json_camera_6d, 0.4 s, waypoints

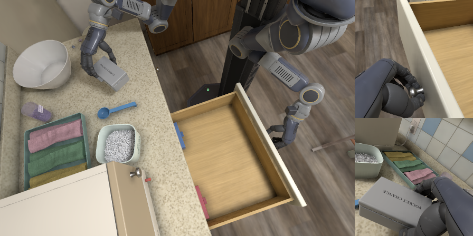R -273 -187 672, 15 64 75, -66 63 -40, 68, tips 15 6 124, 22 89 125, 4 89 125, -12 89 121, -28 85 109. L 367 86 744, -52 28 80, -33 -94 11, 14, tips 21 -35 123, 20 -61 125, 4 -65 126, -12 -58 122, -28 -60 109. Camera 818, -11 -35 -93
{"right": {"position": [-0.273, -0.187, 0.672], "rotation": [0.733, 0.436, -0.521, -0.663, 0.630, -0.404], "gripper": 0.068, "thumb": [0.015, 0.006, 0.124], "index": [0.022, 0.089, 0.125], "middle": [0.004, 0.089, 0.125], "ring": [-0.012, 0.089, 0.121], "little": [-0.028, 0.085, 0.109]}, "left": {"position": [0.367, 0.086, 0.744], "rotation": [-0.786, 0.202, -0.584, -0.326, -0.938, 0.115], "gripper": 0.014, "thumb": [0.021, -0.035, 0.123], "index": [0.020, -0.061, 0.125], "middle": [0.004, -0.065, 0.126], "ring": [-0.012, -0.058, 0.122], "little": [-0.028, -0.060, 0.109]}}

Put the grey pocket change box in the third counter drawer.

{"right": {"position": [-0.212, -0.163, 0.599], "rotation": [0.744, 0.423, -0.518, -0.649, 0.641, -0.409], "gripper": 0.053, "thumb": [0.018, 0.049, 0.115], "index": [0.021, 0.065, 0.123], "middle": [0.005, 0.075, 0.123], "ring": [-0.012, 0.083, 0.122], "little": [-0.028, 0.085, 0.109]}, "left": {"position": [0.371, 0.085, 0.743], "rotation": [-0.784, 0.200, -0.588, -0.325, -0.939, 0.113], "gripper": 0.063, "thumb": [0.015, -0.003, 0.123], "index": [0.021, -0.085, 0.125], "middle": [0.004, -0.084, 0.125], "ring": [-0.012, -0.080, 0.122], "little": [-0.027, -0.085, 0.109]}}
